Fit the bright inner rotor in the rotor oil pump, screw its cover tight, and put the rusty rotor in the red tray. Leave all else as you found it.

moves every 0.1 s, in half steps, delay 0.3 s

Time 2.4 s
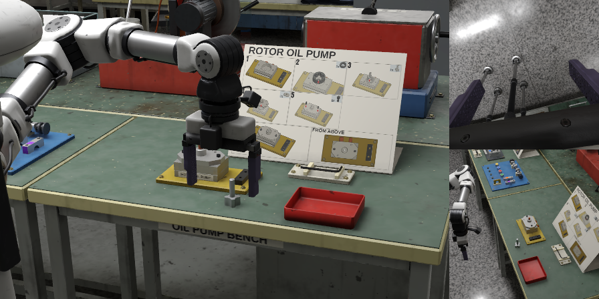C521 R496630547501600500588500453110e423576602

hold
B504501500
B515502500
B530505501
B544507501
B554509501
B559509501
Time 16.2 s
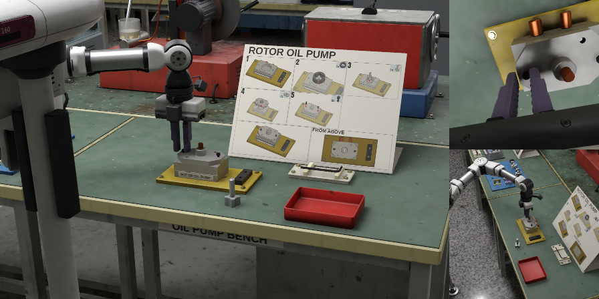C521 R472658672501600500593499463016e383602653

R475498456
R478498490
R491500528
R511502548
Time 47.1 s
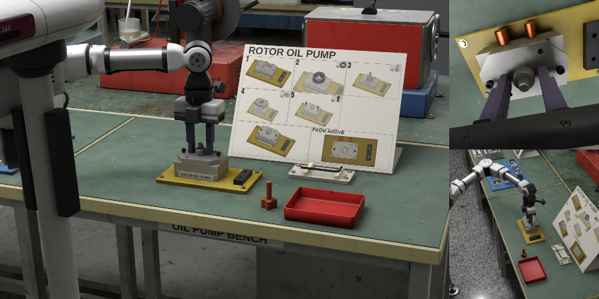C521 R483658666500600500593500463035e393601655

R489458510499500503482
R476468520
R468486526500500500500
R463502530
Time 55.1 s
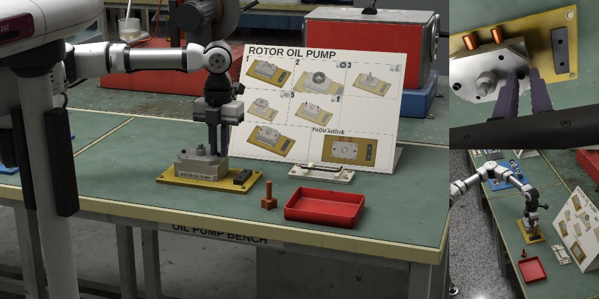C521 R494657663499600500593501464016e405600657

R490498454
R512498479
R527502516
R525504544
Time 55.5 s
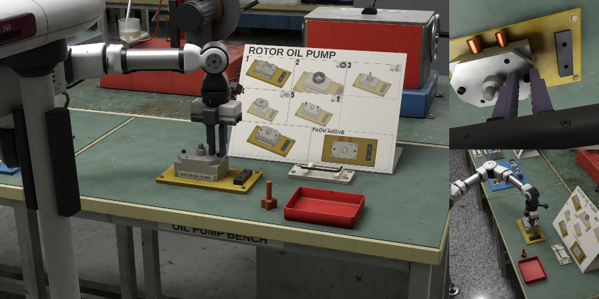C521 R492658661501600500593499464016e401601657

R509502542
R488502521
R474502486
R475498456
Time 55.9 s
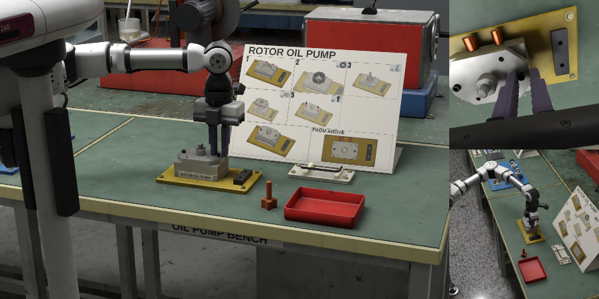C521 R495658663499600500593501464016e405600657

R490500456
R512498479
R527500516
R525502544
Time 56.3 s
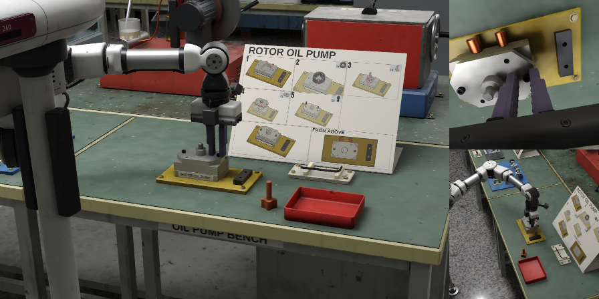C521 R492658661501600500593499464016e401600657

R509502547
R488502521
R473500484
R475498456
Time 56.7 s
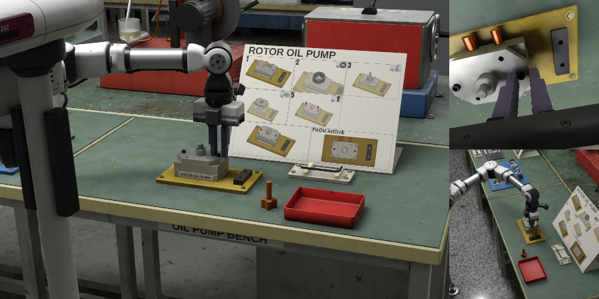C521 R495658663499600500593501464016e405600657

R490500456
R512500479
R526500514
R525502544
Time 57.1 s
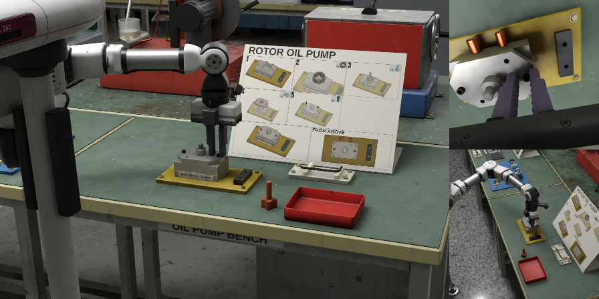C521 R492658661501600500593499464016e401600656

R509502542
R487502519
R473500484
R476498458
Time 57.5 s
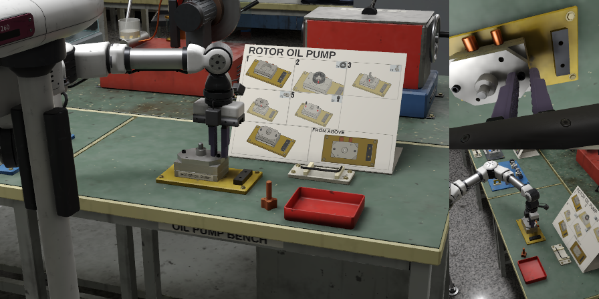C521 R495658663499600500593501464016e405600657

R490500454
R511498477
R526500514
R525502544
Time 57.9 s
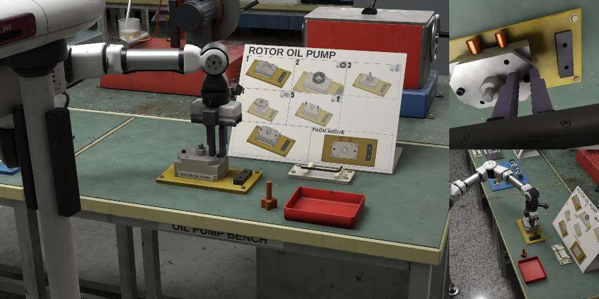C521 R492659662501600501593499464016e401600656

R515502542
R500502520
hold
hold
